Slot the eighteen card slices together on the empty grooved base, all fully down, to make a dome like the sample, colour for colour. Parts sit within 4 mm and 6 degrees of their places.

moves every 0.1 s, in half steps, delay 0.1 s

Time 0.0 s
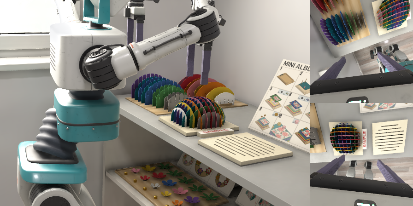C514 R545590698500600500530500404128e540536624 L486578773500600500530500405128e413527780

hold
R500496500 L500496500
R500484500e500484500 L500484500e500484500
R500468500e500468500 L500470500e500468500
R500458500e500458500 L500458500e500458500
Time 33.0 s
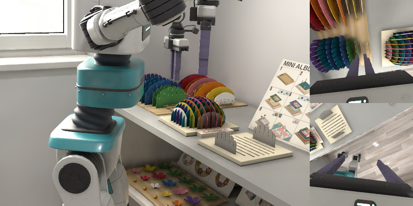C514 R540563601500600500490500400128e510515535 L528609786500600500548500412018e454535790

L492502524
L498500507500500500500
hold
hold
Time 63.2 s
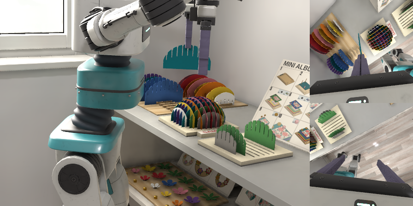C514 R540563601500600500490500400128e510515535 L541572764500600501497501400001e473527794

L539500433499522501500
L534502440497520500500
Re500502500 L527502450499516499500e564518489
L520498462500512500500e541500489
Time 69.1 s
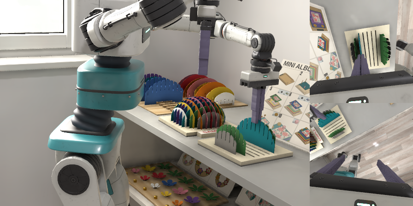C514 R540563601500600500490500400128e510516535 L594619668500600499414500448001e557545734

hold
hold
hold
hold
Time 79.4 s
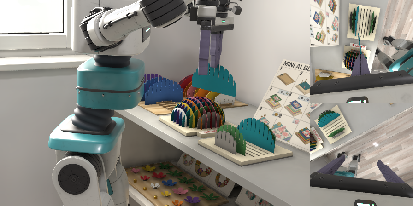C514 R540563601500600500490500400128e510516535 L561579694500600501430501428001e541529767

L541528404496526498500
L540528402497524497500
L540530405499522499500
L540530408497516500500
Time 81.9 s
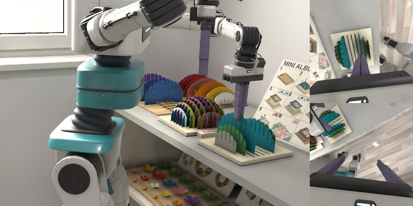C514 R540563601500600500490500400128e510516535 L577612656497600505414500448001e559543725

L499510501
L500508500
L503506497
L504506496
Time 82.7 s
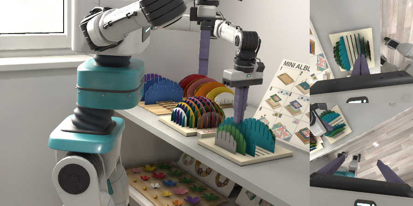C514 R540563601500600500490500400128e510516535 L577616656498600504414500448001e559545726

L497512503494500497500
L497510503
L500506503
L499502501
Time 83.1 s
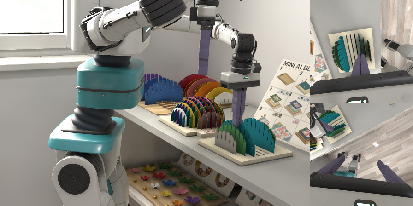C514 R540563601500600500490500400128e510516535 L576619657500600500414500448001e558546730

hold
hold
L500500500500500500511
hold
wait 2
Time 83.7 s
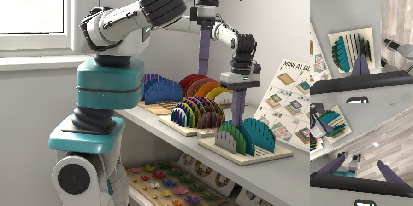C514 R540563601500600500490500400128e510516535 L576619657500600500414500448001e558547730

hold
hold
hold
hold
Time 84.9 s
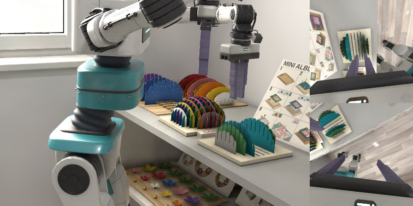C514 R540563601500600500490500400128e510516535 L574595662501600500418501442021e557535735

L463500595501470501500
L461504596501468501500e456500593
L461506596501470501500e449498589
L461508596501470501500
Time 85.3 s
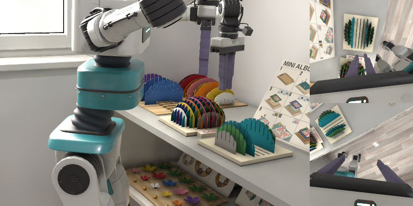C514 R540563601500600500490500400128e510516535 L567594682501600499433500426021e550535755

L461510596500470503500
L461510596500470503500
L460512595501470501500
L460512595501470501500
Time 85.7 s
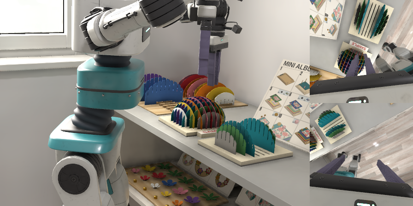C514 R540563601500600500490500400128e510516535 L558595704501600499452500412021e534536775

L463514595501470501500
L463514595501470501500
L463514595501470501500
L463514595501470501500
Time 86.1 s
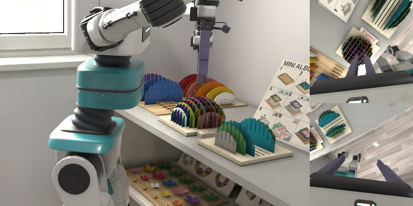C514 R540563601500600500490500400128e510516535 L550598725501600499474500404021e511538790

L463512595501470501500
L463512595501470501500
L463514595501470501500e391500504
L463514595503470500500e395504497
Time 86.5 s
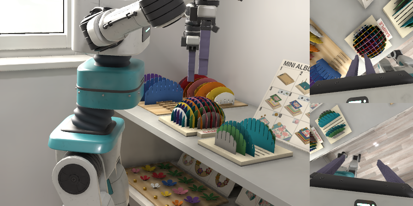C514 R540563601500600500490500400128e510516535 L542601746500600499497499400021e484538795

L463514595501470499500e403502487
L463514595500470500500e414498482
L462514594501470501500e427498481
L463514595501470501500e437498480
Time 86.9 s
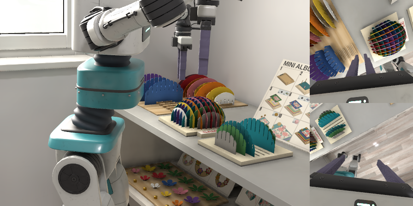C514 R540563601500600500490500400128e510516535 L533604768501600499520499402021e462538793

L463514595501470501500e447498481
L463514595503472500500e455500482
L463512592503478500500e462500483
L466512587501484501500e476502489
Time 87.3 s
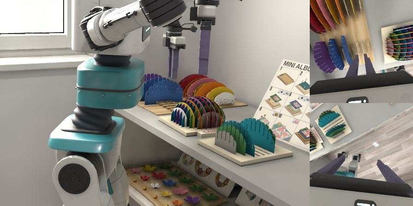C514 R540563601500600500490500400128e510516535 L525607789500600500542500409021e450538788

L475510567
L483506546501498499500
L491502522
L497500506
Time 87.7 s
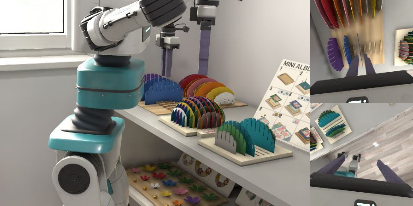C514 R540563601500600500490500400128e510516535 L519610804500600500548499413021e446538786

hold
hold
L500518500
L500536500
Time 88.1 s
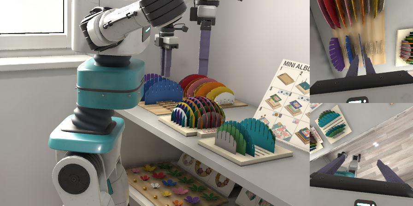C514 R540563601500600500490500400128e510516535 L519610805501600500549500413021e445538786

L500534500
L500524500
L500512500500498500500
L500504500
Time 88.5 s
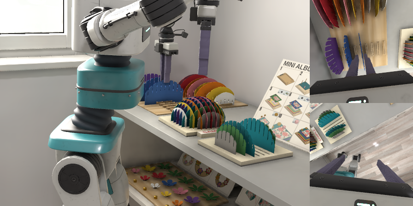C514 R540563601500600500490500400128e510516535 L519616805500600500549500413021e446538787

hold
hold
L500500500500500500479
hold
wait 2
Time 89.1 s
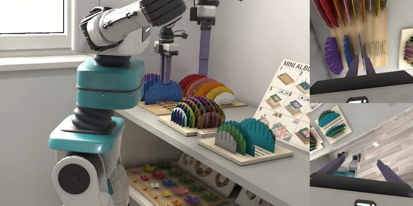C514 R540563601500600500490500400128e510516535 L519617805500600500549500413021e446538787

hold
hold
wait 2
L500470500
L500438500e497496497
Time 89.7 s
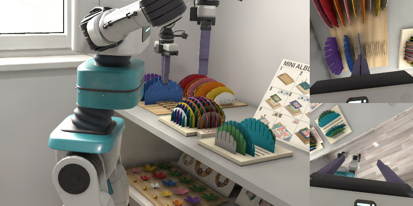C514 R540563601500600500490500400128e510516535 L519617805500600500549500413001e446538787

Re501500501 L499414499e499498499
L500400500e503494500
L500394500
L499396499e511462503
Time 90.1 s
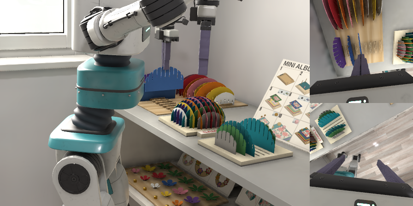C514 R540563601500600500490500400128e510516535 L519599805501600500549500413001e445537786

L502402493500504503500e511440500
L509410483500510503500e510430496
L524432458500518500500e517430495
L536456430500524500500e520438495
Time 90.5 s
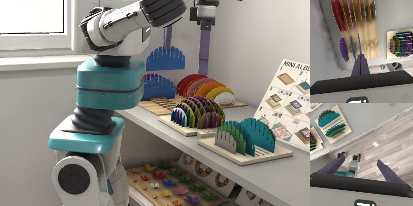C514 R540563601500600500490500400128e510516535 L519577803500600501546500411001e448526786

L545478414500528500500e531464504
L550492407499530501500
L550500404497532500500
L548502405499532499500
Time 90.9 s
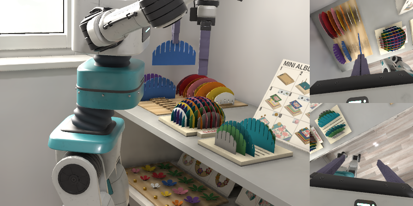C514 R540563601500600500490500400128e510516535 L529571785500600501527501404001e455518787

L550502404499532499500e585540532
L550500404497532500500
L551500405497532500500
L545502411499530501500
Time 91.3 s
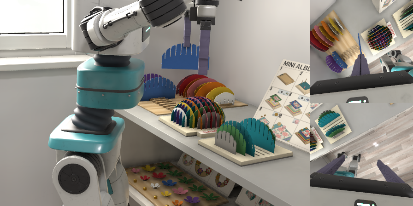C514 R540563601500600500490500400128e510516535 L539571764500600501502501400001e474525794

L530502439497520500500
L517502468499510499500
L509498483499506499500e528514495
Re499498501 L509498483500506500500e517496498
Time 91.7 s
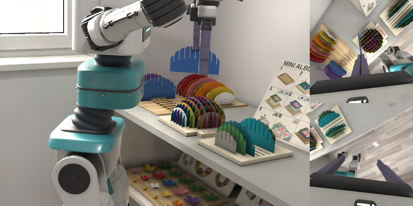C514 R540563601500600500490500400128e510516535 L546571750500600500486500401001e495537794

L509500483500506500500e516492496
Re499500501 L509500480500506500500e519492496
L509500483500506500500e517496495
L509498483500506500500e516496493
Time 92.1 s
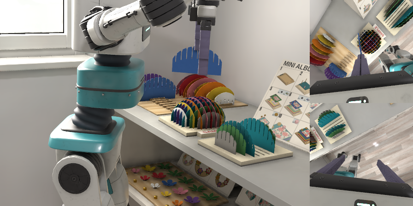C514 R540563601500600500490500400128e510515535 L548571746500600500482500402001e500537793

L509500483500506500500e519498496
L509500483499504499500
L509500483500504500500
L517500465500512500500
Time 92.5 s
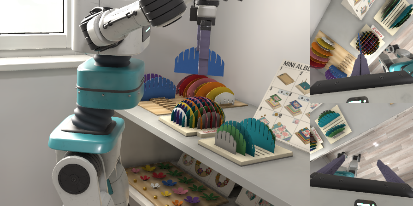C514 R540563601500600500490500400128e510516535 L550571743500600500478500402001e504536792

L535500432500524500500
L547502410500530500500e596492456
L550506404500532500500e588474451
L548510405499532499500e575464449
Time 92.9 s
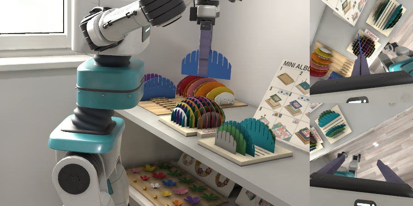C514 R540563601500600500490500400128e510516535 L557571729500600500463500407001e519535786

L548514408499532499500e570470446
L548520408499532499500e570484437
L548524408499530499500e569496430
L548526408499532499500e565502426
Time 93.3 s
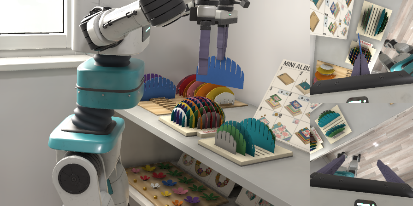C514 R540563601500600500490500400128e510516535 L567574708500600501441500419001e536529772

L548528408499532499500e559506423
L547530410499530499500e552506421
L547534410499530499500
L548534411499526499500
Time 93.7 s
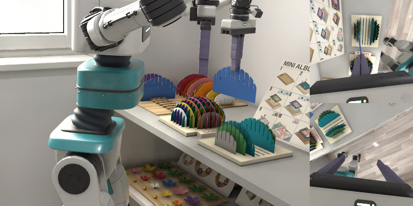C514 R540563601500600500490500400128e510515535 L578580688499600501424500435001e549530755

L548532414497520497500
L541528426497512497500
L529522446
L518514469
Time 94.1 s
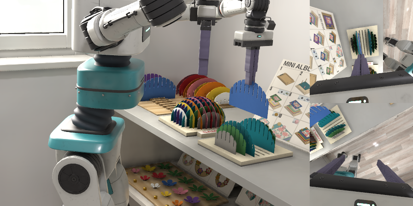C514 R540563601500600500490500400128e510515535 L587587669500600500415500448001e557533737

L509506489
hold
hold
L504518496503500503500
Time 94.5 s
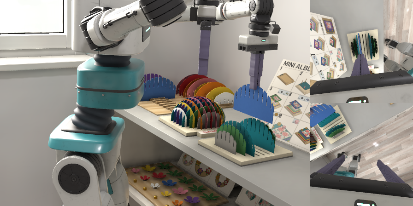C514 R540563601500600500490500400128e510515535 L590589665500600500415500448001e558534733

L506538492506500503500
L503552494507500504500
L500558500507500504500
L499560501e503518492
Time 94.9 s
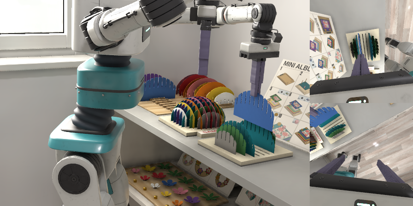C514 R540563601500600500490500400128e510515535 L590597664498600503415500448001e559537729

L501558501e500520500
L501544501
L500534500
L500518500
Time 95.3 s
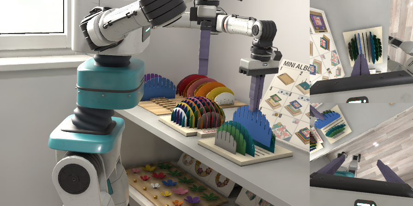C514 R540563601500600500490500400128e510516535 L590609664497600505414500448001e559542728

hold
hold
L499504501
L499510501
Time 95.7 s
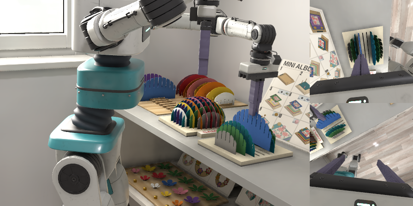C514 R540563601500600500490500400128e510516535 L590611664497600505414500448001e559543728

L500512500
L500510500
L501506499
L503504497
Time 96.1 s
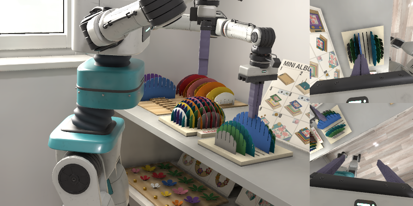C514 R540563601500600500490500400128e510516535 L590614664497600505415500448001e559544728

L503506497499500499500
L500510500497500497500
L497512503494500497500
L497512503494500497500
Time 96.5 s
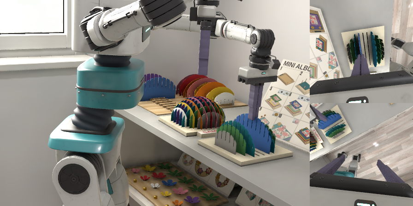C514 R540563601500600500490500400128e510516535 L590615664498600504415500448001e558545729

L497510503494500497500
L498510504
L498506504499500499500
L499502501
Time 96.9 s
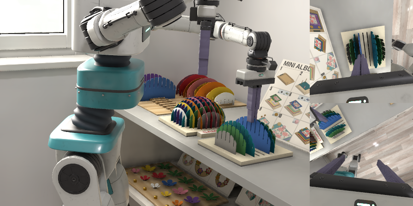C514 R540563601500600500490500400128e510516535 L590618665500600500415500448001e558547733

hold
hold
L500500500500500500511
hold
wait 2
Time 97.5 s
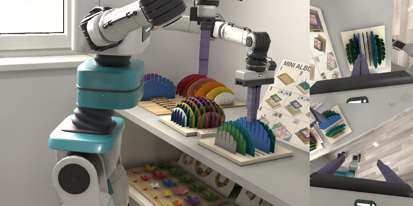C514 R540563601500600500490500400128e510516535 L589618665500600500414500448001e557547733

hold
hold
hold
hold
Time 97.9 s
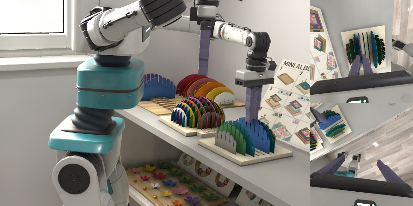C514 R540563601500600500490500400128e510516535 L589618665500600500414500448012e557547733

L500472500
L500440500500500500509
L500416500500498500500
Re500500500 L498410504500496500500e500452503
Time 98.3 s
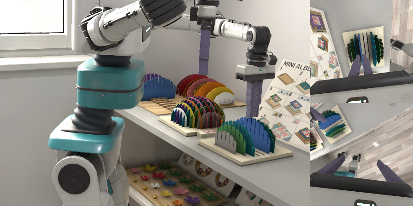C514 R540563601500600500490500400128e510516535 L590611665501600500415501448012e558544733

L490424518500492500500e497460517
L479448539499488501500e489472541
L465474565500482503500e479486566
L456492585501476501500
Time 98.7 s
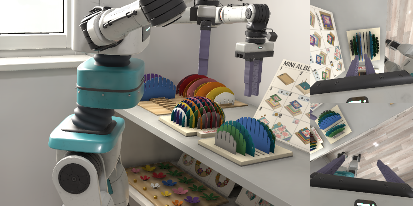C514 R540563601500600500490500400128e510516535 L587595669501600500418500443021e557536738

L452500592500472500500
L450502593500472500500
L450504593500472503500
L452506592500470503500
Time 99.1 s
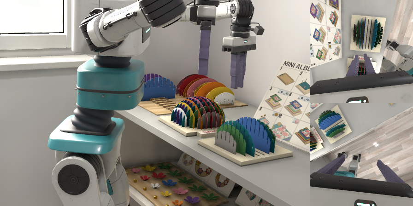C514 R540563601500600500490500400128e510516535 L577593689502600500431501428021e548536758

L452508592500470503500
L450510593501472501500
L452510595501472501500e414502572
L453510593501472501500e409500564
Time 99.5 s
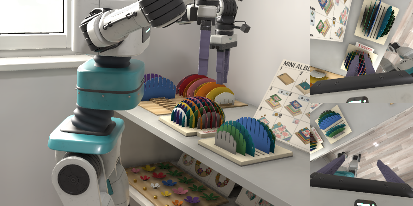C514 R540563601500600500490500400128e510516535 L567595710501600499449500414021e532538777

L452512592500472503500e402502556
L450514593500472503500e397502548
L452514592501472501500
L452514592501472501500
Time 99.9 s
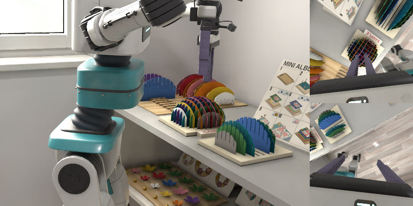C514 R540563601500600500490500400128e510516535 L556597731501600499469499405021e509538790

L452512592501472501500
L452512592501472501500
L452514592501472501500e394500504
L452514592501472501500e401504494
